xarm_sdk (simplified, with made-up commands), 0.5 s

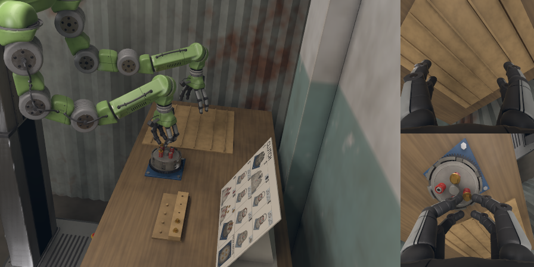R 512 18 103, 5 8 -100, -86 51 0, 15, tips 18 -15 146, 18 16 147, -18 14 146, -18 -14 146. L 593 342 121, 0 0 -100, -71 71 0, 126, tips 18 76 146, 18 -76 146, -18 -71 147, -18 72 147. Base. Camera 716 -1354 975, -4 86 -51, 99 9 8
right.set_servo_cartesian([511.6, 17.6, 103.1, -179.9, 5.1, -120.9])
right.set_gripper_position(100)
right.move_thumb(18.0, -15.1, 146.3)
right.move_index(18.4, 15.7, 146.9)
right.move_middle(-18.4, 14.1, 145.9)
right.move_ring(-18.4, -13.9, 146.0)
left.set_servo_cartesian([593.0, 341.9, 121.5, -179.9, -0.2, -134.8])
left.set_gripper_position(850)
left.move_thumb(18.4, 76.2, 146.0)
left.move_index(18.4, -75.5, 146.2)
left.move_middle(-18.4, -71.4, 146.7)
left.move_ring(-18.4, 71.5, 146.6)
base.move(0.0, 0.0, 0.0)

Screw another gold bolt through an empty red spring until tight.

right.set_servo_cartesian([492.7, 16.8, 103.5, -180.2, 5.5, -53.7])
right.set_gripper_position(98)
right.move_thumb(18.0, -15.7, 146.3)
right.move_index(18.4, 15.4, 146.9)
right.move_middle(-18.4, 15.4, 146.4)
right.move_ring(-18.4, -15.3, 147.0)
left.set_servo_cartesian([592.9, 341.9, 121.5, -180.0, -0.1, -134.8])
left.move_thumb(18.4, 75.7, 146.0)
left.move_index(18.4, -76.3, 145.7)
left.move_middle(-18.4, -71.1, 146.8)
left.move_ring(-18.4, 71.9, 146.7)
base.move(0.1, 0.0, 0.0)
